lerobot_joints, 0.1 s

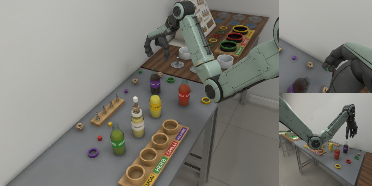R joints 22 33 105 14 -102 -16, 676 -171 205, 0 0 -100, 100 2 0, 72, tips 20 9 149, 30 99 150, 8 102 150, -14 48 80. Torso joints 666. Base. Camera -27 702 810, 56 -58 -59, -75 -66 -6
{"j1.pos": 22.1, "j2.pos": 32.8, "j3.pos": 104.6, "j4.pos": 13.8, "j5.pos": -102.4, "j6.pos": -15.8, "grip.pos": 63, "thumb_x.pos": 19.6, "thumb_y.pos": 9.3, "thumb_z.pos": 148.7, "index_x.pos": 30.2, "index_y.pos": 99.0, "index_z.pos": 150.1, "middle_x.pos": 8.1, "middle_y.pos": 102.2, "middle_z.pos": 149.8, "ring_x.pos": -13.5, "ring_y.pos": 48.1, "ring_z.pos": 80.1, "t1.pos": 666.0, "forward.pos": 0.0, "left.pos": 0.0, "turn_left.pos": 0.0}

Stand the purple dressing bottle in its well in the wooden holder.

{"j1.pos": 20.6, "j2.pos": 30.3, "j3.pos": 104.5, "j4.pos": 13.0, "j5.pos": -99.7, "j6.pos": -15.4, "grip.pos": 48, "thumb_x.pos": 19.6, "thumb_y.pos": 20.3, "thumb_z.pos": 148.7, "index_x.pos": 30.2, "index_y.pos": 94.0, "index_z.pos": 150.1, "middle_x.pos": 8.1, "middle_y.pos": 91.2, "middle_z.pos": 149.8, "ring_x.pos": -13.6, "ring_y.pos": 48.1, "ring_z.pos": 79.9, "t1.pos": 666.1, "forward.pos": -0.1, "left.pos": 0.0, "turn_left.pos": 0.0}
